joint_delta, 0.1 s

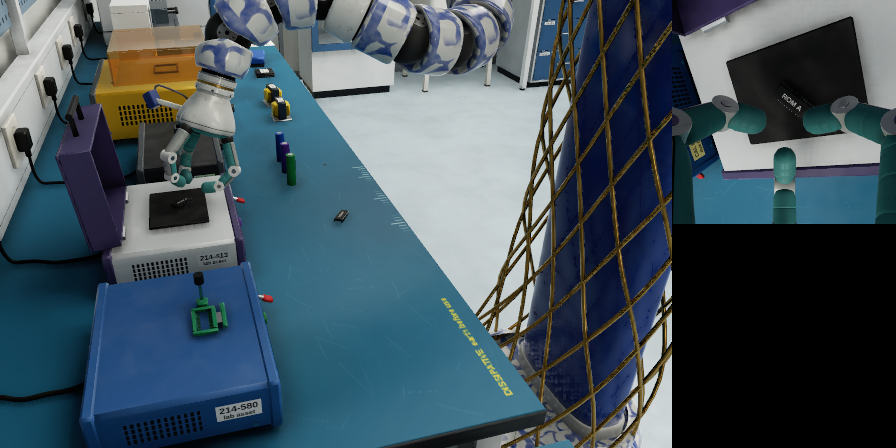R joints -1 6 -30 27 -47 -33 126, 738 41 912, 37 23 -90, -66 -61 -43, 32, tips 0 -23 133, 21 12 132, -22 13 134. Torso joints 669. Camera 729 914 1328, -22 -84 -50, -97 26 -1

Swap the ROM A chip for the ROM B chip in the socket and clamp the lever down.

R384494506536426489443499t500500500i499499501m501499499
